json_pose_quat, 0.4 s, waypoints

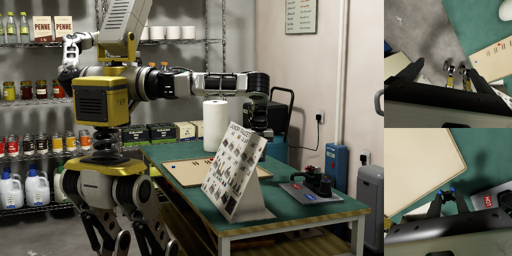R 382 -439 97, 0 1 -100, 40 -92 0, 31. L 511 264 410, 0 0 -100, 2 -100 0, 110. Base. Camera -1357 -988 581, 88 43 -19, 44 -90 -2
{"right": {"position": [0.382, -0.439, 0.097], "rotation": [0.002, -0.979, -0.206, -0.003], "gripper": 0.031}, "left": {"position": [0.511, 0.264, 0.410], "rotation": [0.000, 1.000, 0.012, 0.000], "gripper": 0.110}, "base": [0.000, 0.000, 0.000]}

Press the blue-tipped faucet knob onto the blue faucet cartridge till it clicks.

{"right": {"position": [0.338, -0.574, 0.132], "rotation": [0.003, -0.997, -0.078, 0.000], "gripper": 0.000}, "left": {"position": [0.511, 0.264, 0.409]}}
